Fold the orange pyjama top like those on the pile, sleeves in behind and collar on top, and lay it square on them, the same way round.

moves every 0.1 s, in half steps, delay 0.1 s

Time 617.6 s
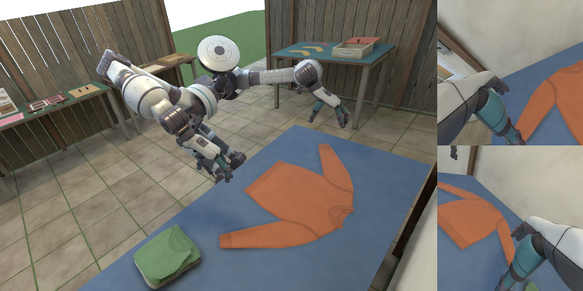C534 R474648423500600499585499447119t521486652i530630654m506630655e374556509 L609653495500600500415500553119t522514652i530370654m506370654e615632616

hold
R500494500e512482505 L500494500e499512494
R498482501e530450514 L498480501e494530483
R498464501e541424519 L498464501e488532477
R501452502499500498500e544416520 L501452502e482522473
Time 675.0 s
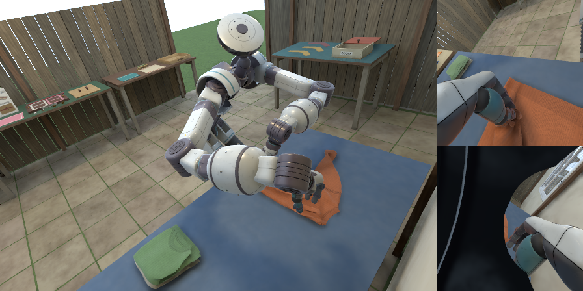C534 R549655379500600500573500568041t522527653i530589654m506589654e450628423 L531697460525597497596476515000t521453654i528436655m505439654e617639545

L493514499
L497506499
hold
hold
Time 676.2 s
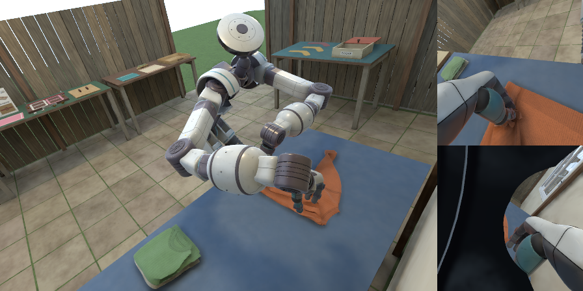C534 R549655379500600500573500568041t522527653i530589654m506589654e450628423 L525700460526596496596474514000t521453654i528436655m505439654e614640542

L484500504
L490500503
hold
hold
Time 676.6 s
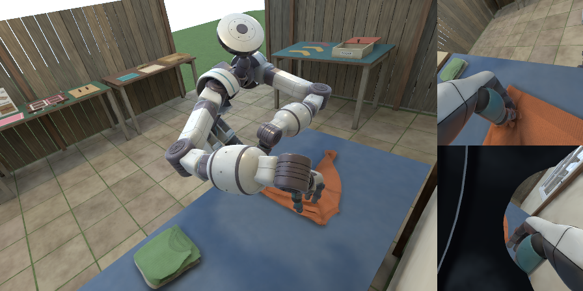C534 R549655379500600500573500568041t522527653i530589654m506589654e450628423 L521700461526596497596474513000t521453654i528436655m505439654e612639541

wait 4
Lt504470488i500522491m501507497
L499500498t503483493i501510496m501497499
Lt501505498i501488501m500488500
Lt500518499i500476500m500471503
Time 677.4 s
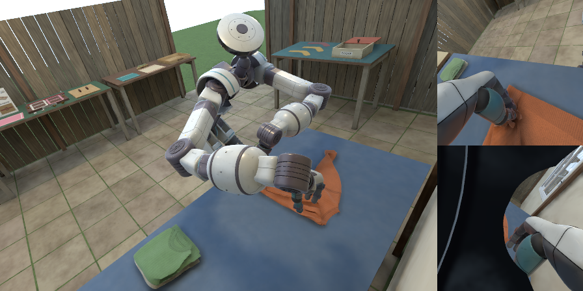C534 R549655379500600500573500568041t522527653i530589654m506589654e450628423 L521700460526596497596475513000t521454654i530437655m506438653e612639540

Lt500521500i500474499m500475501
Lm500485500
Lt500506500i500493499m500496499
Li500499500
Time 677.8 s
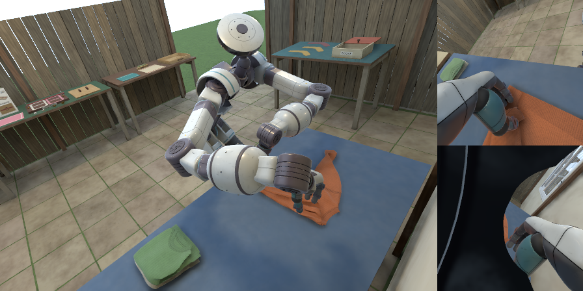C534 R549655379500600500573500568041t522527653i530589654m506589654e450628423 L521700460526596497596474513041t521473653i530411655m506412654e612639540

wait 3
L498498501
hold
L497498499
L497498499
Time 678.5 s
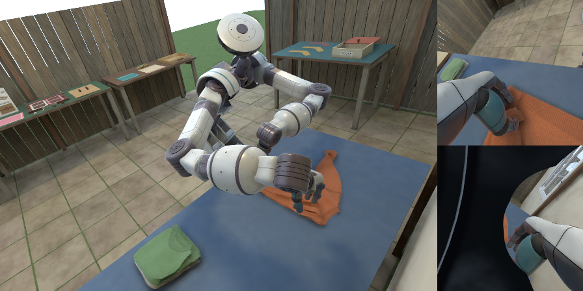C534 R549655379500600500573500568041t522527653i530589654m506589654e450628423 L521699460526596497596474513041t521473653i530411655m506412654e612639540

L496498500
L496498500
hold
L497498499
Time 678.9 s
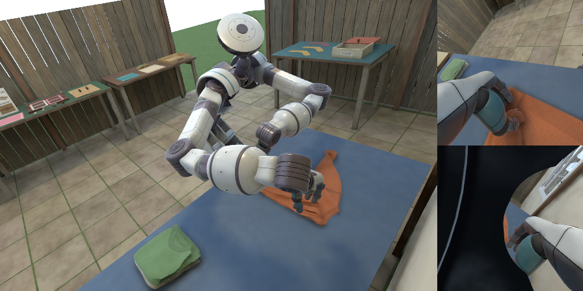C534 R549655379500600500573500568041t522527653i530589654m506589654e450628423 L520699460526596497596474513041t521473653i530411655m506412654e612639540

hold
L498496501
L496490502
L496482502498498501500
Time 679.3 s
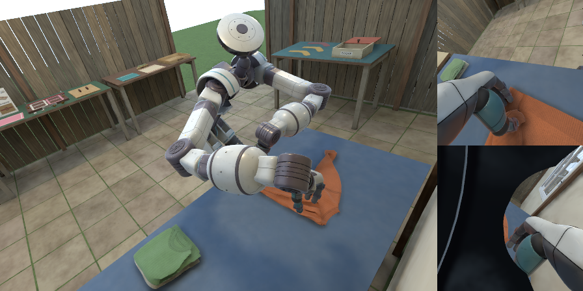C534 R549655379500600500573500568041t522527653i530589654m506589654e450628423 L520699460526596497596474513041t521473653i530411655m506412654e612639540

L495472503499494503500
L493466504499494503500
L492464506499494503500
L494462505499494503500
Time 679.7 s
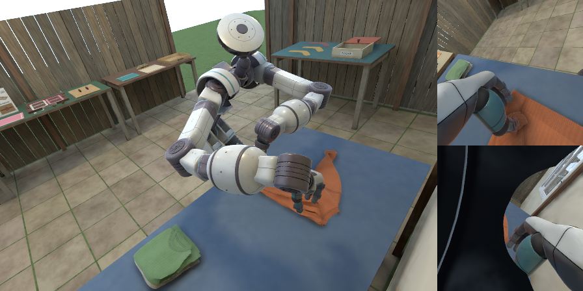C534 R549655379500600500573500568041t522527653i530589654m506589654e450628423 L519693461525597497596476517041t521473653i530411655m506412654e612637540

L493462504497494504500e508480503
L493464504499494503500
L496472505499494503500
L496480502
